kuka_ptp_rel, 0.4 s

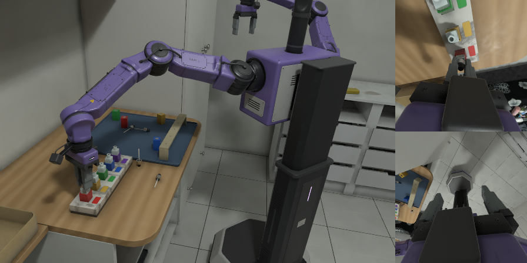R joints 132 29 80 85 78 132 -171, 465 -102 418, 0 0 -100, 0 -100 0, 94. L joints 124 59 -84 64 80 -79 -163, 59 805 93, 0 0 -100, -94 -35 0, 19. Torso joints 735. Base. Camera -779 986 704, 73 -51 -46, -54 -84 6

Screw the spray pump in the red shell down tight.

R: PTP_REL {A1 -0.02, A2 -0.03, A3 -0.02, A4 -0.06, A5 -0.01, A6 0.00, A7 -0.03}
L: PTP_REL {A1 0.16, A2 0.00, A3 0.02, A4 -0.02, A5 -0.25, A6 0.11, A7 6.44}
L: GRIP(30.6)
